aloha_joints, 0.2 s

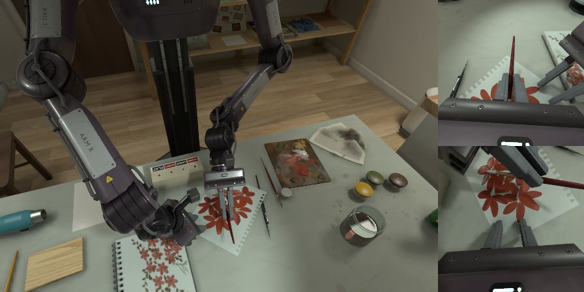R joints 60 11 -88 37 -63 19 -1, 515 -42 16, -20 50 -84, 93 38 0, 30. L joints 12 22 -62 89 31 -39 -147, 526 41 51, 79 -11 -60, -14 -99 0, 8. Torso joints 795. Base. Camera 808 -69 658, -64 19 -74, 28 96 1
[0.205, 0.388, -1.077, 1.550, 0.533, -0.689, -2.569, 0.08, 1.047, 0.198, -1.543, 0.637, -1.107, 0.331, -0.013, 0.27, 0.795, 0.000, 0.000, 0.000]

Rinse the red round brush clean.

[0.204, 0.379, -1.089, 1.548, 0.551, -0.692, -2.578, 0.08, 1.043, 0.192, -1.548, 0.627, -1.101, 0.331, -0.015, 0.27, 0.795, 0.000, 0.000, 0.000]
